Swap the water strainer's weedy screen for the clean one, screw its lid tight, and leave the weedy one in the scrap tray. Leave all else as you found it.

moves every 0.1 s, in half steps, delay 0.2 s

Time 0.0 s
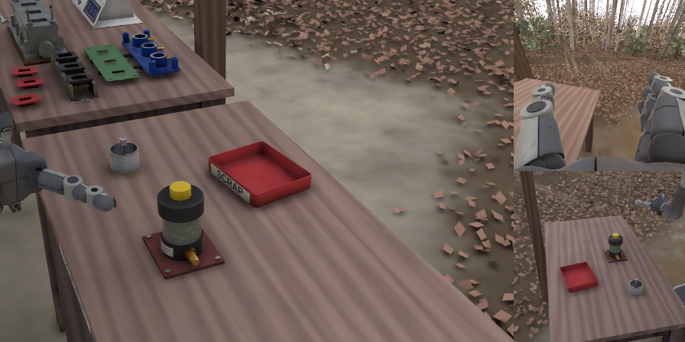C531 R429637444560507420420498440152t500408676i530590678m500590678r470590678e359540517

hold
B505500506
B517500521
B530501539
R506502506 B539502552
B542502553
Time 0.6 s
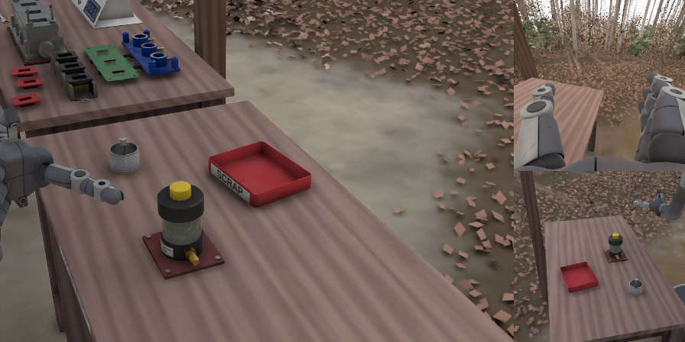C531 R434637450563507423423498437152t500408676i530590678m500590678r470590678e360540520

B536501544
B523501529
hold
R494498494
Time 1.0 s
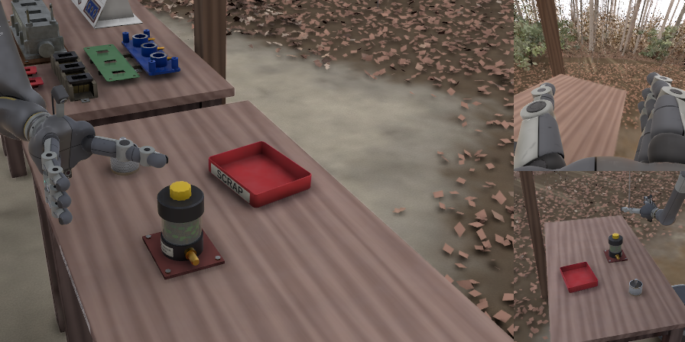C531 R448637476573507433433498426152t500408676i530590678m500590678r470590678e365539533

hold
hold
hold
hold
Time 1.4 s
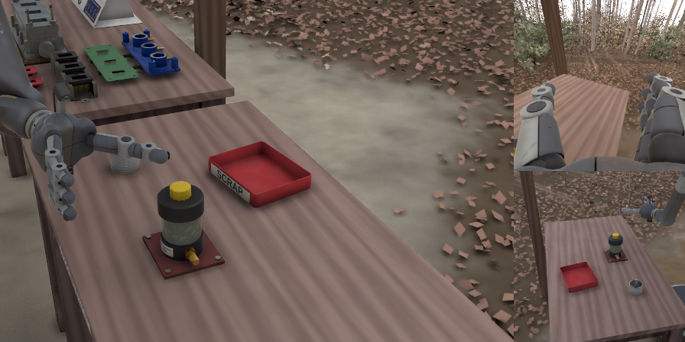C531 R448637476574507433433498426152t500408676i530590678m500590678r470590678e365540535

hold
hold
R506506504508500499500t500501500i500499500m500499500r500499500
R512512507516502497500t500510500i500490500m500490500r500490500
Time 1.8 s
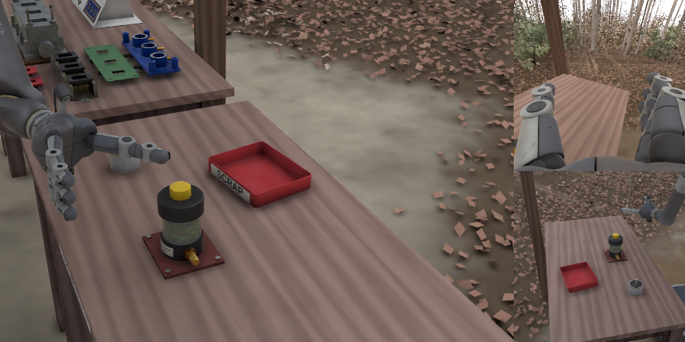C531 R448637477574507433433498426152t500408676i530590678m500590678r470590678e365540535

R517520511527502494500t500512500i500488500m500488500r500488500
R521524518533504494500t500510499i500489499m500489499r500489499
R522526522536506495500t500508499i500490499m500490499r500490499
R525524520536506495500t500507500i500489500m500489500r500489500
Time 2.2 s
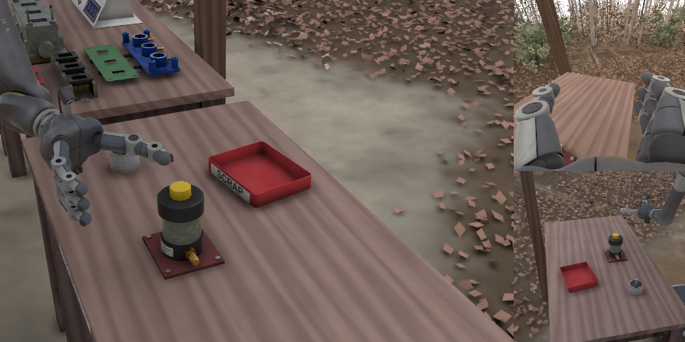C531 R451641479574514434432512427138t500418677i530579679m500579679r470579679e367538533

R524522522536508497500t500506500i500490500m500490500r500490500
R524522526536510499500t500507500i500495500m500495500r500495500
R522520530536510501500t500508499i500497500m500497500r500497500
R524518532536512503500t500499500i500498500m500498500r500498500
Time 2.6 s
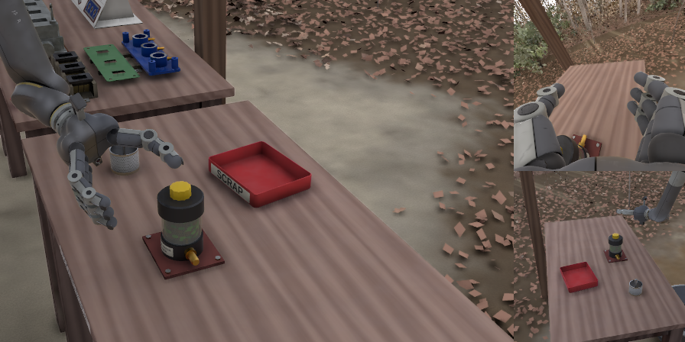C531 R456646484570530436429533438118t500426676i530567678m500567678r470567678e372534527

R524514534536514505500t500509502i500491501m500491501r500491501
R521512538534516506500t500503500i500499500m500499500r500499500
R519508544531518510500t500512500i500495500m500495500r500495500
R521504548531518514500t500500499i500503500m500503500r500503500
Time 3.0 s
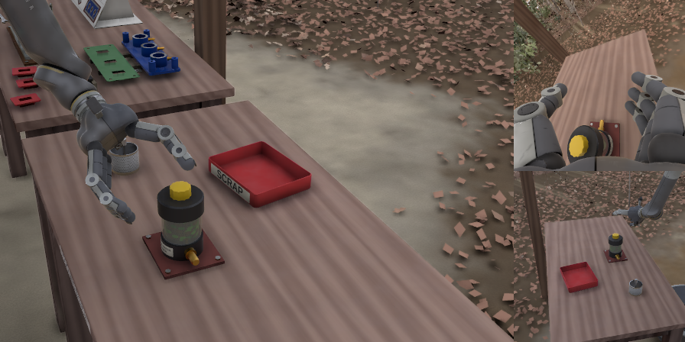C531 R461651491563548439423547457107t500431677i530562678m500562678r470562678e376529519

R521502548529518516500i500503500m500503500r500503500
R519500545527518518500
R517498541529516520500
R515500535531514520500
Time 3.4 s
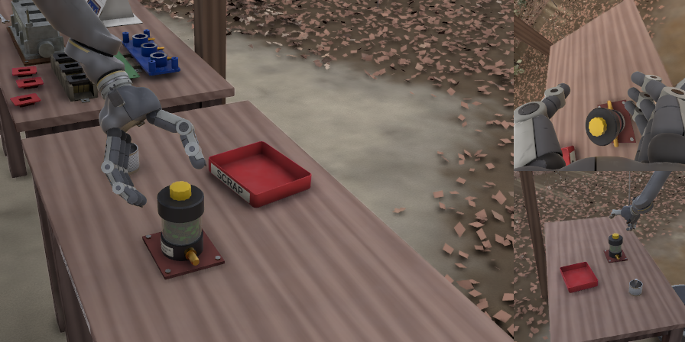C531 R465652502549567444413545479106t500434676i530563678m500563678r470563678e381527512

R514502529531512520500
R514502527530510522500
R514500525530508522500
R514502521530508522500
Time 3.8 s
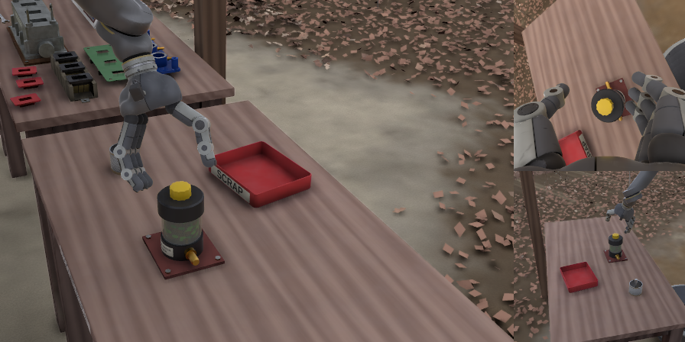C531 R468653510531584456406534498108t500433676i530564678m500564678r470564678e387525503

R513502517533506520500
R513504515533506520500
R511504511533504520500
R509504509533502520500
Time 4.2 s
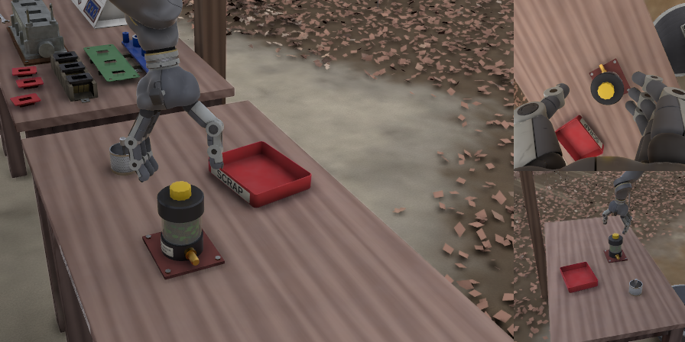C531 R471653516515596476402518510108t500433676i530564678m500564678r470564678e394525493

R508504507527502516500
R506504504519506511500
R500504502510524507500
R498502500504548502500
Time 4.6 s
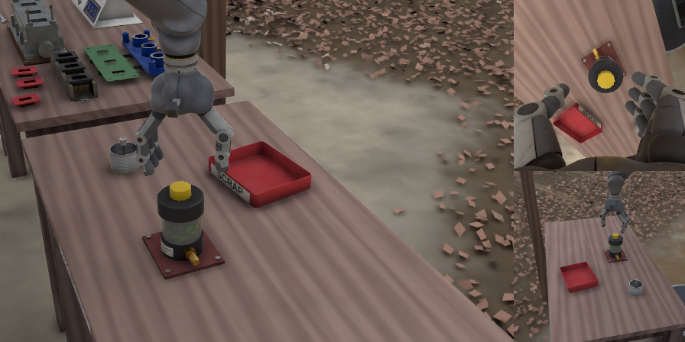C531 R473654519502600497401502515108t500433676i530564678m500564678r470564678e401527482

R498500500502574500500
R498500500500594500500
R500502498498602500500
R500500500500604500500
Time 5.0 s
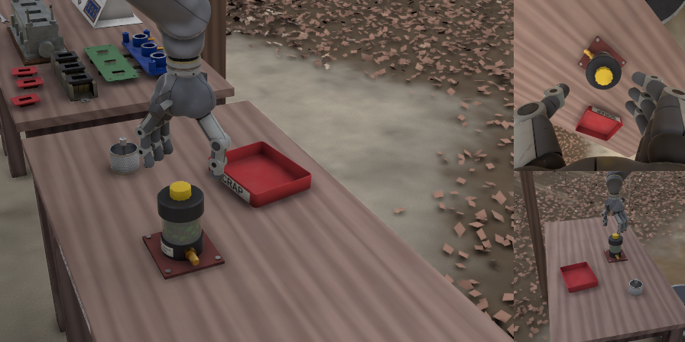C531 R473654519500600500418500557108t500433676i530564678m500564678r470564678e401528482

R500500500500604500500
R500500498500604500500
R500500500500602500500
R498500500500602500500
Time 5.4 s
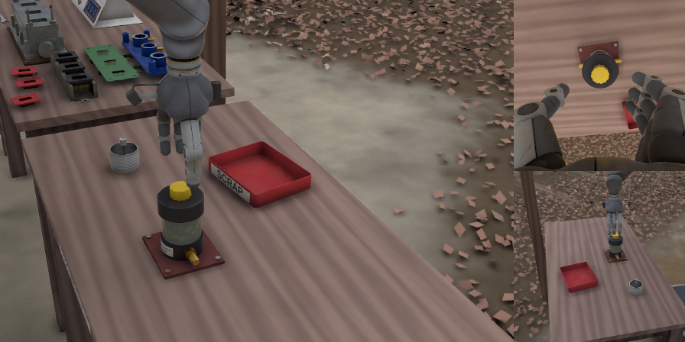C531 R473654519500600500484500599108t500433676i530564678m500564678r470564678e399528488

R498500500500604500500
R500500500500604500500e485506537
R500500500500602500500
R500500500500602500500
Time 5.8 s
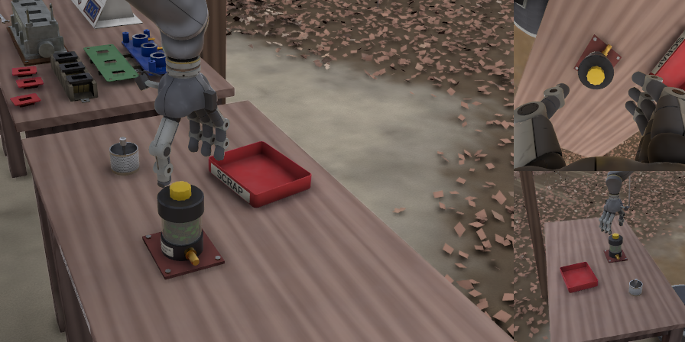C531 R473654519500600500560500580108t500433676i530564678m500564678r470564678e396528494

R500500498500602500500
R500500500500604500500
R500500500500604500500
R500500500500602500500
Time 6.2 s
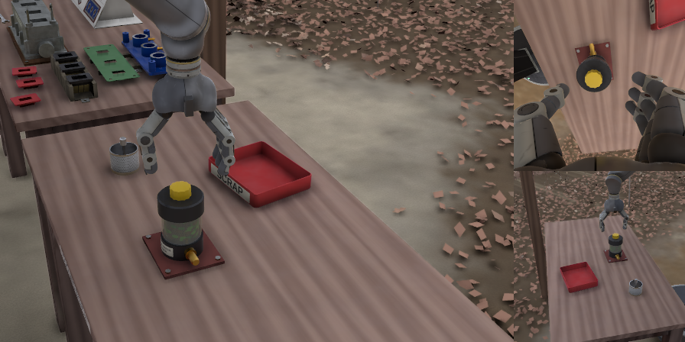C531 R473654519500600500599500512108t500433676i530564678m500564678r470564678e393529502

R500500500500602500500
R500500500500600500500e485518543
R500500500500582500500
R500500502500558500500
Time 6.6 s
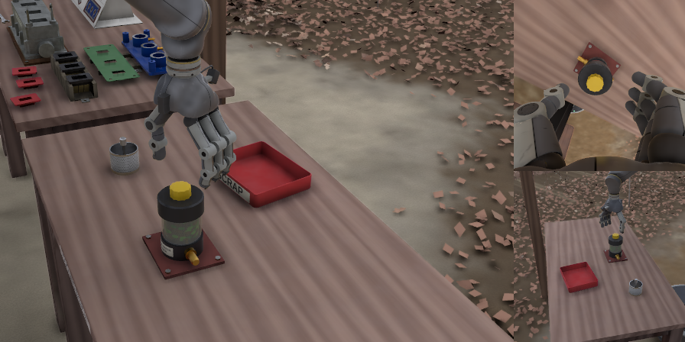C531 R473654519500600500578500437108t500433676i530564678m500564678r470564678e390532510

R500500498500532500500
hold
hold
hold
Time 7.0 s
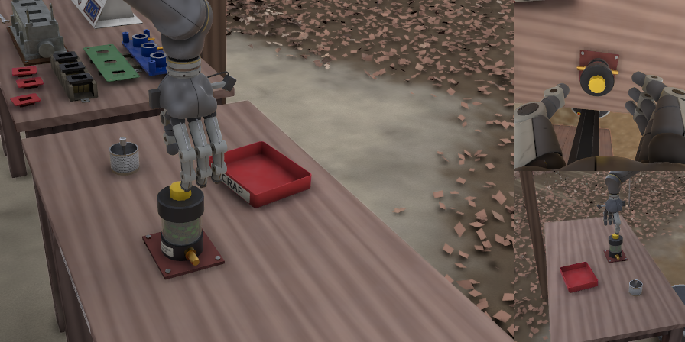C531 R473654519500600500549500413108t500433676i530564678m500564678r470564678e388535516

hold
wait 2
R500500500500520500500
R500500500500544500500
R500500500500566500500
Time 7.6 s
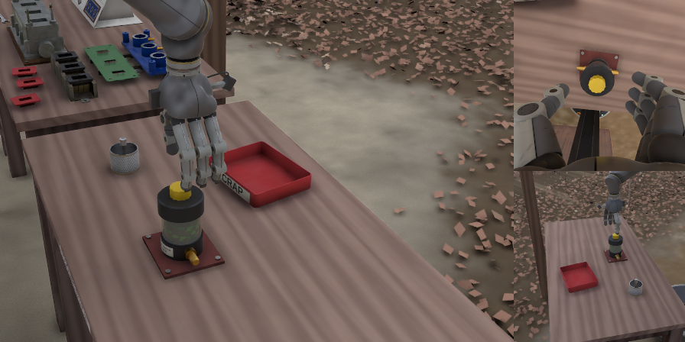C531 R473654519500600500549500413108t500433676i530564678m500564678r470564678e388535516

R498500502500582500500
R500500500500588500500
R500500500500590500500
R500500500500590500500
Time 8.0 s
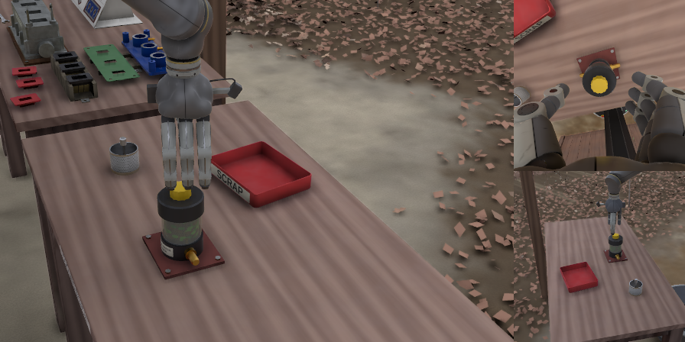C531 R473654519500600500503500400108t500433676i530564678m500564678r470564678e386538521

R500500500500590500500
R500500500500590500500
R500500500500588500500
R500500500500588502500e491544537
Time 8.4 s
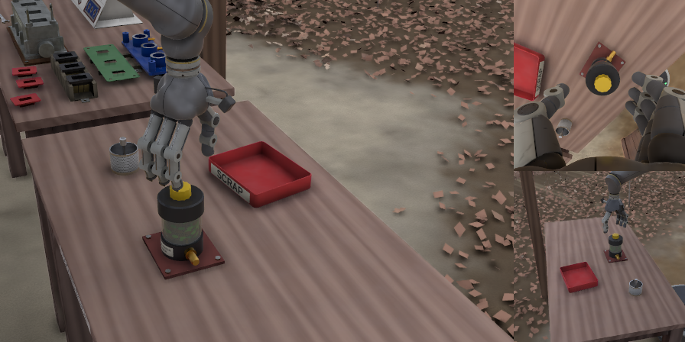C531 R473654519500600500438500422108t500433676i530564678m500564678r470564678e383544529

R500500498500588502500
R500502500500578500500
R500502500500564500500
R496508498500544500500
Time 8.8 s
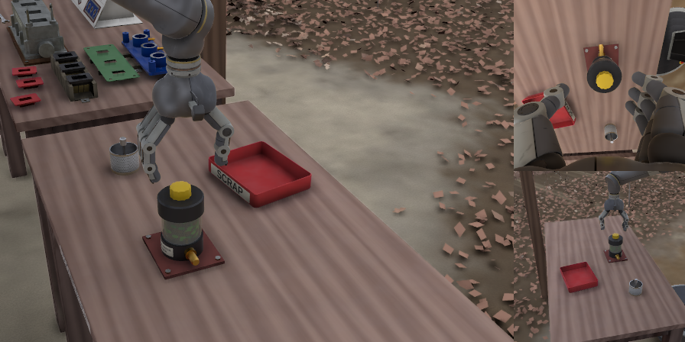C531 R473654519500600500402500479108t500433676i530564678m500564678r470564678e381553537

R494520498500524500500
R488532497500522500500
R484542497500528500500
R486546497498532500500
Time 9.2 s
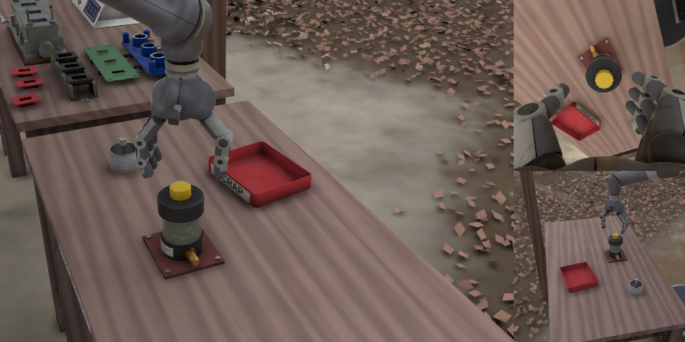C531 R472656519500600500401500516108t500433676i530564678m500564678r470564678e380558541

R492548497500534500500
R496550500500534500500
R498546500500530500500
R498534500500522500500
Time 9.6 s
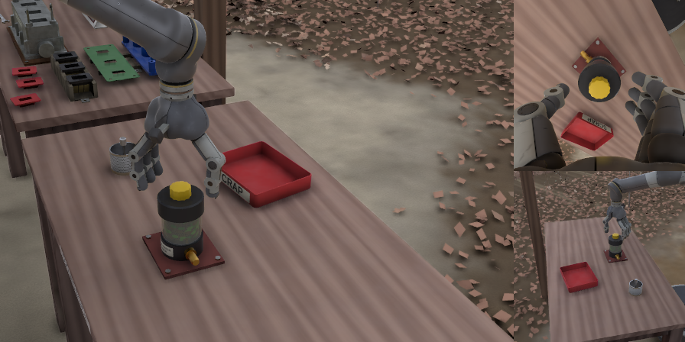C531 R470666518500600500408500539108t500433676i530564678m500564678r470564678e380566545

R500524500500516500500
R500512500
hold
hold
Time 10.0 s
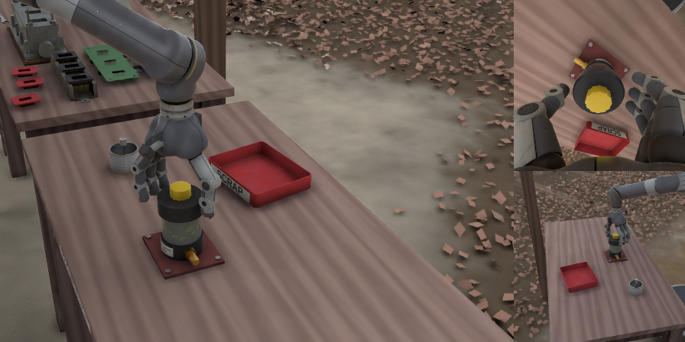C531 R469674518500600500417500556108t500433676i530564678m500564678r470564678e380574547

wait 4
Rt500510500i500492500m500492500r500492500
Rt500514500i500489500m500489500r500489500
Ri500489500m500489500r500489500
Ri500489500m500489500r500489500
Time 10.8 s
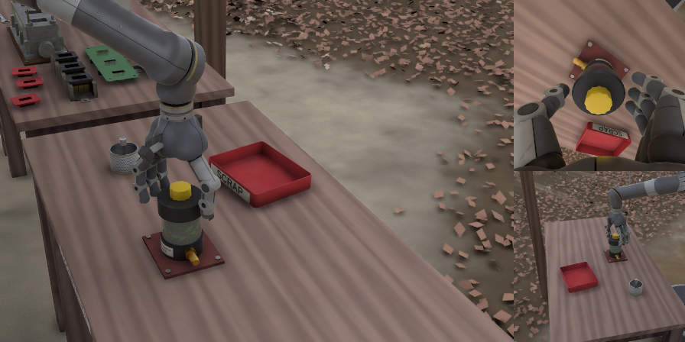C531 R469674518500600500417500556105t500435676i530563678m500563678r470563678e380574547

Rt500492500i500488500m500488500r500488500
Ri500489500m500501500r500489500
Rt500507499i500498499m500496499r500498499
Rt500523498i500495499m500489499r500495499
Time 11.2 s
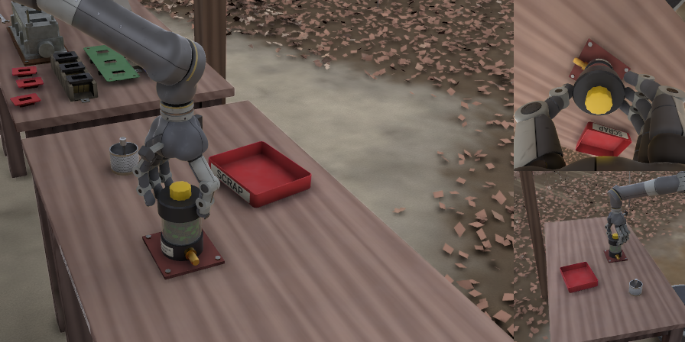C531 R469674518500600500417500556086t500442676i530548678m500552679r470548678e380574547

Rt500534495i500491498m500483498r500490498
Rt500528496m500483498
R498498500500494500500t500533494i500484498m500475497r500482497
R498498500500482500500m500474497
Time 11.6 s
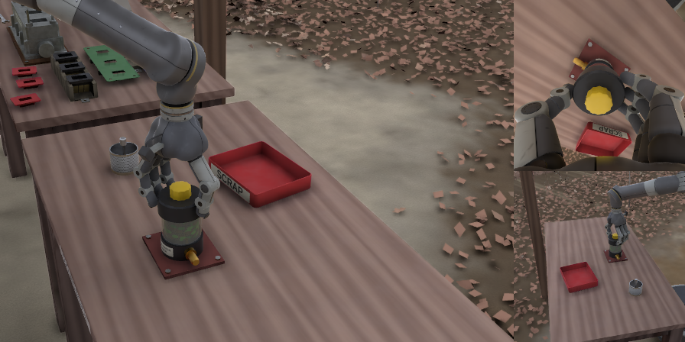C531 R469675518500600500417500556083t500445676i530543678m500552678r470544678e380574547

R498498500500462500500
R500498498500444498500
R500498498500424498500
R500498498500406500500
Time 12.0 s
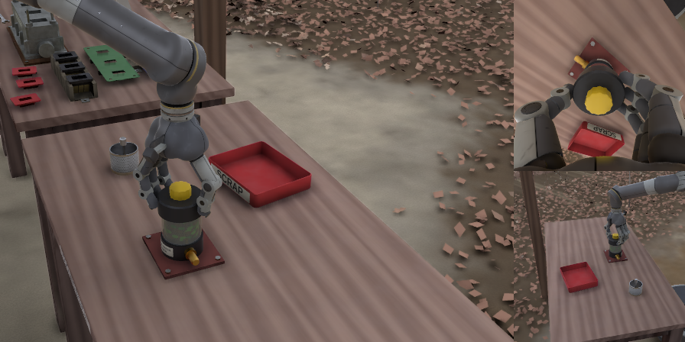C531 R469675518499600500410499544083t500445676i530541678m500551678r470543678e381572546

R502498498500396500500
R502498498500392498500
R502498498500394498500
R502498500500396500500
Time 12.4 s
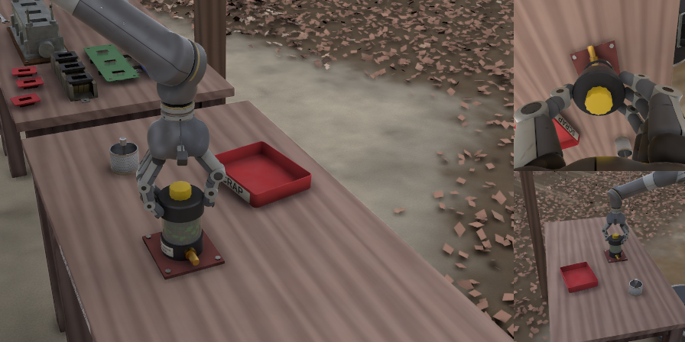C531 R470675518499600500403499478083t500446676i530541678m500551678r470543678e384563541

R502498500500394500500e516462467
R502498500502394500500
R502500500502396500500
R502500500500396500500
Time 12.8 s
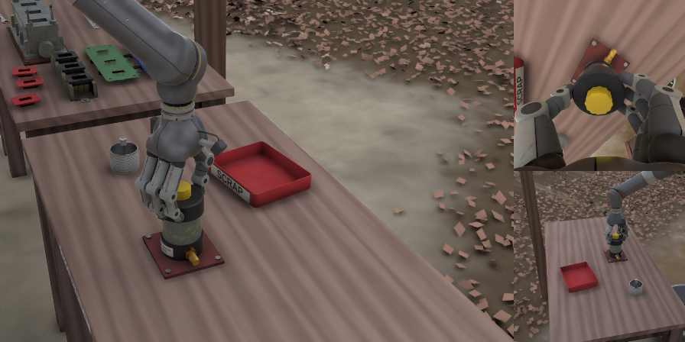C531 R470674518500600499450499413083t500446676i530541678m500551678r470543678e387553533

R502498500500394500500
R502498502502394500500
R502500502502396500500
R500500502500396502500
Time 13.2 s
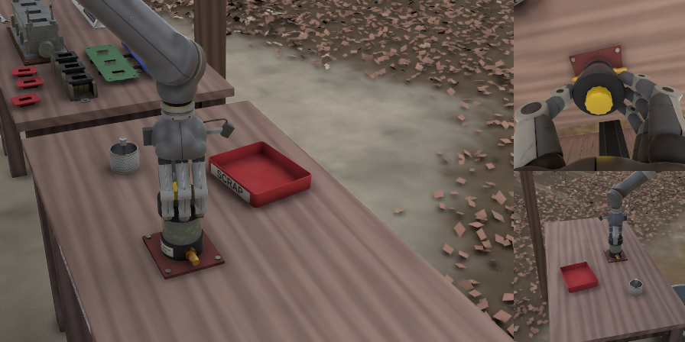C531 R470674518500600499530499404083t500446676i530541678m500551678r470543678e391546524

R500500502500396502500
R500500502500396502500e517484461
R500500502502394500500
R500500502502394502500
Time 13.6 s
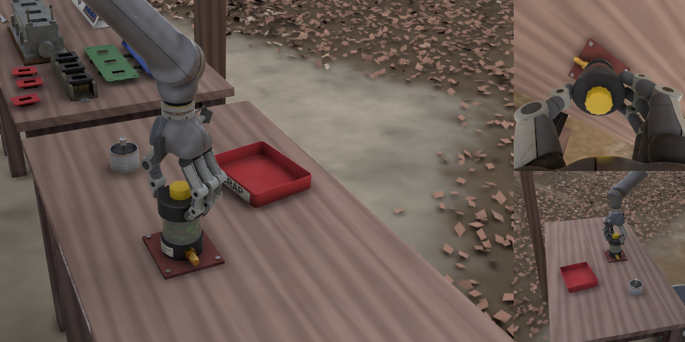C531 R470674518500600499590500456083t500445676i530541678m500551678r470543678e396540515

R500500502500396502500
R498500502500396500500
R498500500500394500500e514492467
R498500500500394502500
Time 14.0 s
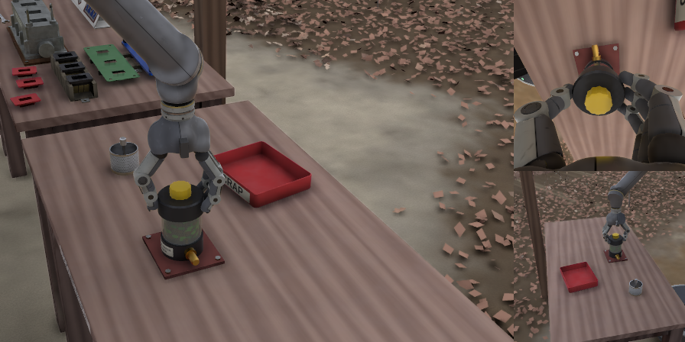C531 R470674519500600500594500535083t500445676i530541678m500551678r470542678e399537505

R498500500498396502500
R498500500500396500500
R498500500500394500500
R498500498498394500500
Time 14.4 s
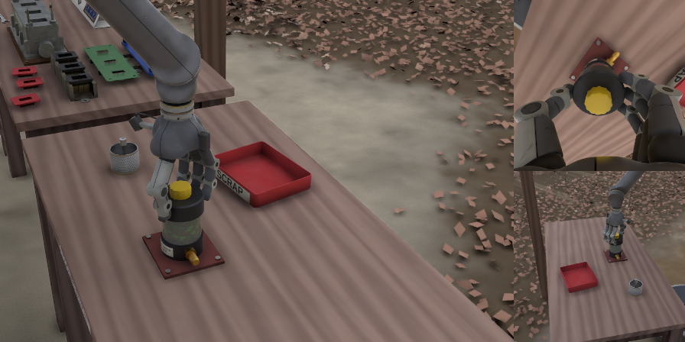C531 R470674519500600500538500592083t500445676i530541678m500551678r470543678e403535497

R498500498498396500500
R498500498500396500500
R500500498500396500500
R500500498498396500500
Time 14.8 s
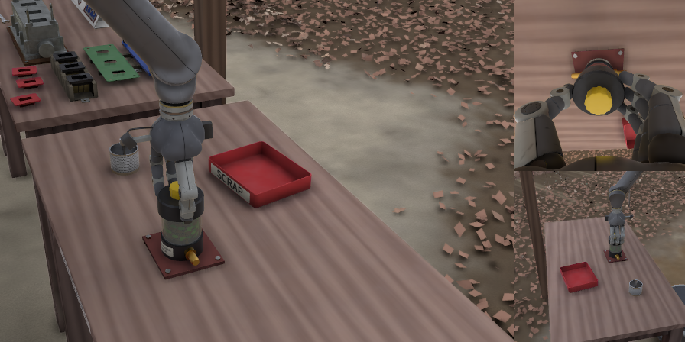C531 R469674518500600500458500591083t500445676i530541678m500551678r470543678e406535488

R500500498498396500500e510504475
R500500498500396500500
R500500498500406500500
R500500498500426500500e512508467
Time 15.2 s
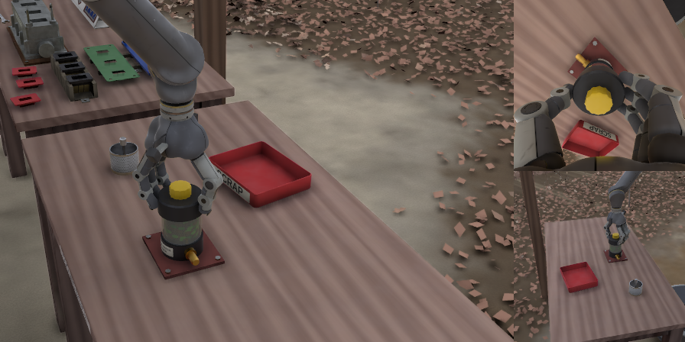C531 R469674518500600500405500532083t500445676i530541678m500551678r470543678e410536481

R500500498500454498500
R500500498502480498500e505504482
hold
hold
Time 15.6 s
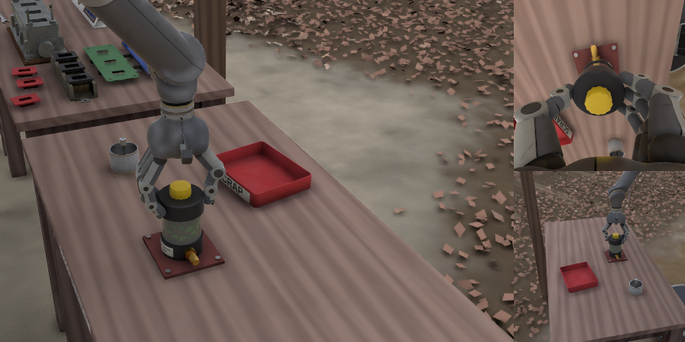C531 R469674518500600500403500476083t500445676i530541678m500551678r470543678e412537474

R500500500500504500500t500526497i500490498m500482498r500488498
Rt500509500i500496500m500494500r500496500
Rt500499500i500501500m500501500r500501500
R500500500500502498500t500498500i500502500m500502500r500502500
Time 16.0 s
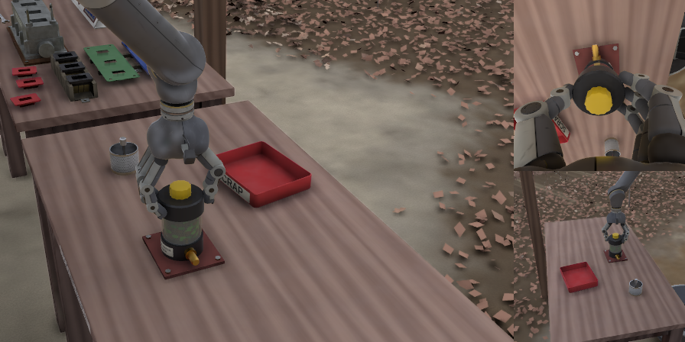C531 R470674518499600500403499474083t500445676i530541678m500551678r470543678e413538473

R500500500500506498500t500497500i500503500m500503500r500503500
R500500500500514500500t500496500i500504500m500504500r500504500
R500500500500536500500t500490500i500519500m500509500r500517500
R500500500500560500500t500493500i500516500m500506500r500514500
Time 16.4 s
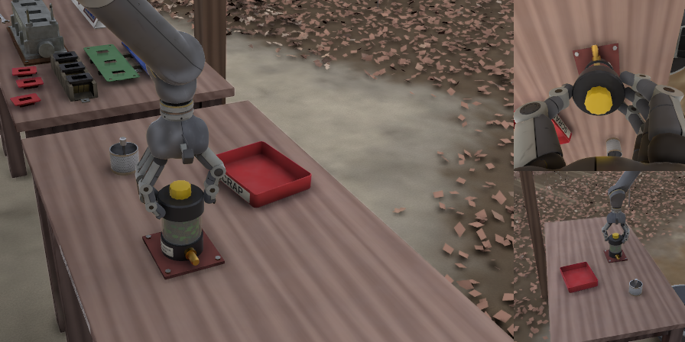C531 R470674518500600500403500477088t500442676i530543678m500554678r470545678e412538474

R500498500500582500500t500498500i500511500m500503500
R500498500500598500500t500502500
R500500500500604500500
R500500500500606500500
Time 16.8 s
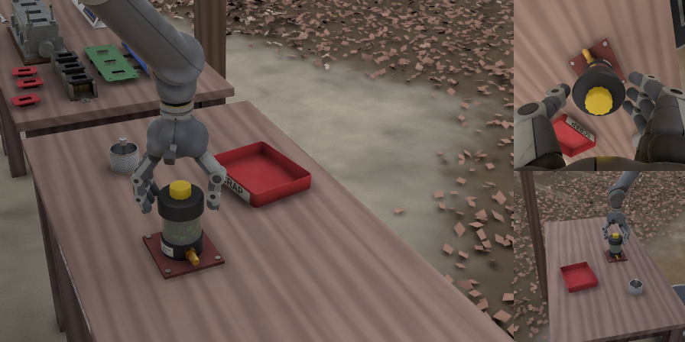C531 R470674518500600500402500520102t500435676i530559678m500560678r470559678e411537477

R500498500500608500500
R500498500500606500500
R500500500500606500500
R500500500498606500500
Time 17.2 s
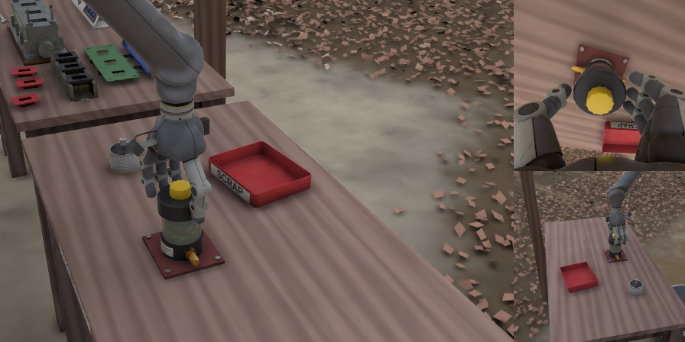C531 R470674518500600500448500586100t500437676i530560678m500560678r470560678e408535484

R500500500498606500500
R500500500500606500500
R500500500500606500500
R500500500500604500500
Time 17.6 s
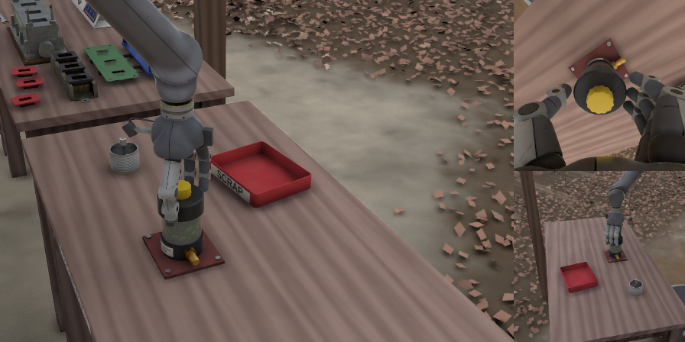C531 R470674518500600500528500596100t500437676i530560678m500560678r470560678e404535493

R498498502500604500500e481504545
R498498500500606500500
R500500500500606500500
R500500500500606500500
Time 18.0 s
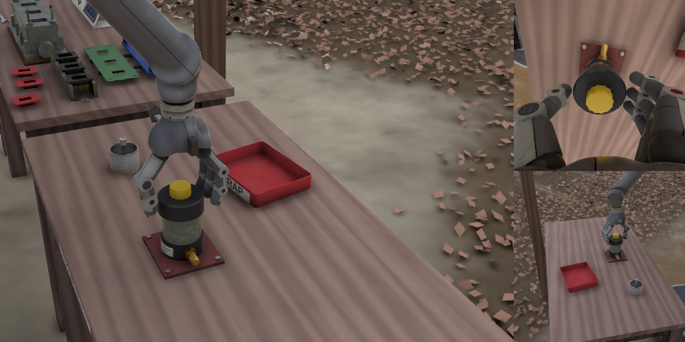C531 R470674518500600500589500545100t500437676i530560678m500560678r470560678e401536501

R500500500498606500500
R500500500498604500500
R500500500500604500500
R500500500500606498500
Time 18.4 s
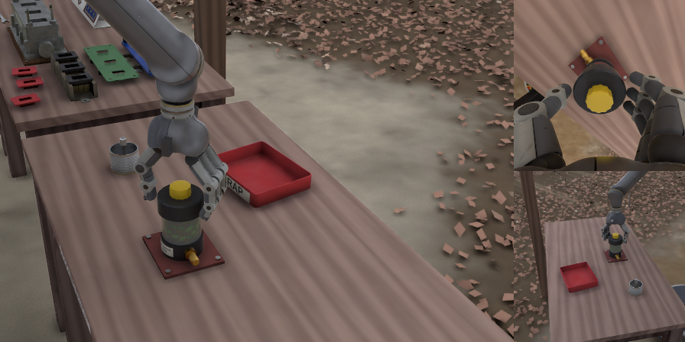C531 R470674518500600500593500464100t500437676i530560678m500560678r470560678e397538510

R500500500500606500500
R498500502500606500500
R500500500498604500500
R500500500498604500500e478534549
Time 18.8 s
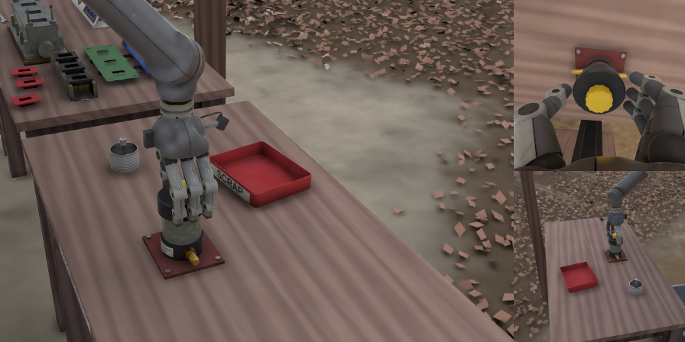C531 R470674518500600500537500407100t500437676i530560678m500560678r470560678e393542519

R500500500500606500500
R500500500500606500500
R500500500500606500500
R500500500500604500500
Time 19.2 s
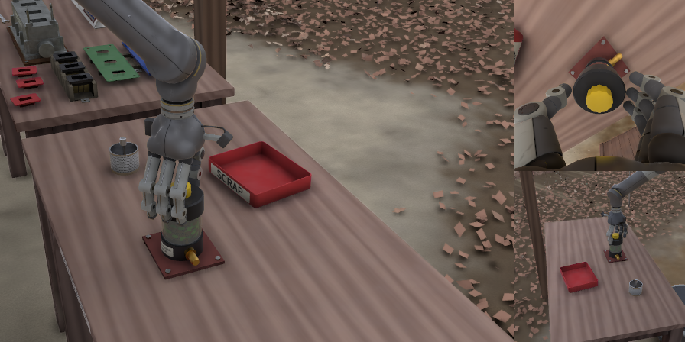C531 R470673518500600500457500410100t500437676i530560678m500560678r470560678e389549529

R500500500498604500500
R500500500498604500500
R500500500500606500500
R500500500500604500500
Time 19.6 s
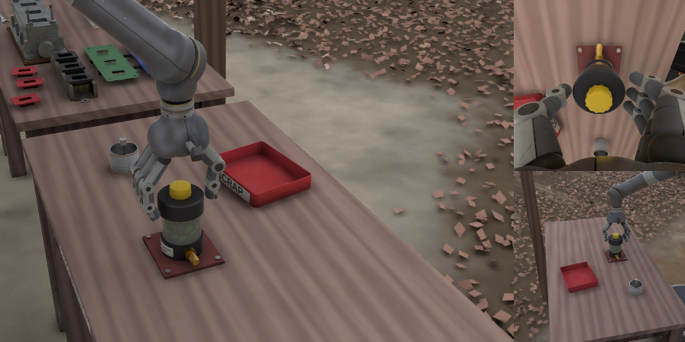C531 R470673518500600500405500470100t500437676i530560678m500560678r470560678e385558538

R500500500500584500500
R500500500500560500500
R500500498500532500500
hold
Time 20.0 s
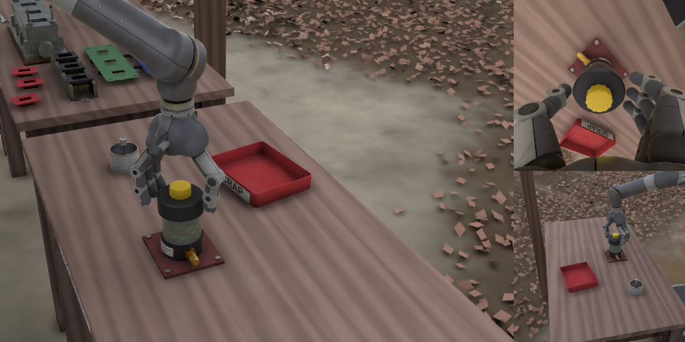C531 R470673519500600500410500543100t500437676i530560678m500560678r470560678e382567544

hold
hold
Rt500509500i500492500m500492500r500491500
R500500500500496500500t500513500i500488500m500489500r500488500
R500500500500492500500i500488500m500489500r500488500
